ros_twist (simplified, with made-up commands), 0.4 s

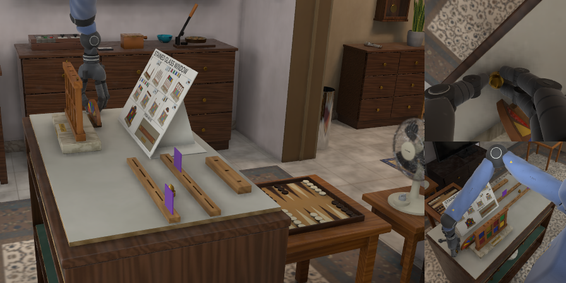R 662 229 35, 0 0 -100, 72 -70 0, 16, tips 0 -21 177, 15 16 179, -15 19 179. Base. Camera 349 -1748 610, 36 87 -34, 93 -37 4

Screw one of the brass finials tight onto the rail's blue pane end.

twist: {linear: {x: 0.000, y: 0.000, z: 0.000}, angular: {x: 0.00, y: 0.00, z: 0.00}}
gripper: {position: 0.000}
thumb: {thumb_x: 0.000, thumb_y: 0.026, thumb_z: -0.009}
index: {index_x: 0.000, index_y: -0.011, index_z: -0.007}
middle: {middle_x: 0.000, middle_y: -0.021, middle_z: -0.006}
cmd_vel: {linear: {x: 0.000, y: 0.000}, angular: {z: 0.000}}
